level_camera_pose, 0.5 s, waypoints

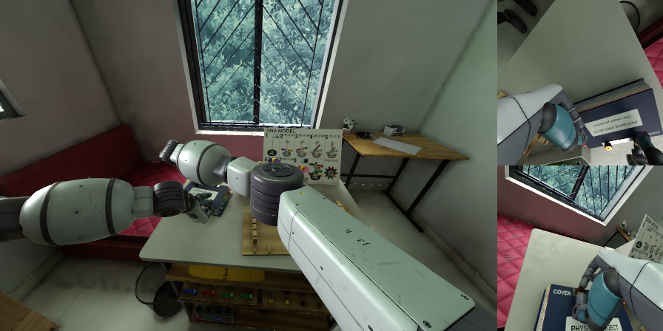R -234 519 667, -1 100 0, 60 1 80, 3, tips 25 42 133, 27 76 135, 9 55 80. L -168 496 523, 25 25 94, -19 -94 30, 0, tips 22 -43 153, 24 -73 155, 9 -54 93. Base. Head 0 32. Camera 572, 0 53 85, 100 0 0
R442630417499600500560501580003t500500500i500500500m500500500 L458624381525525594481406530000t500500500i500500500m500500500 B500500500 E500500

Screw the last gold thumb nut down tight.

R442630417501600500565500576000t501504498i501496498 L458626381524525594481406530008i498484503 E500501
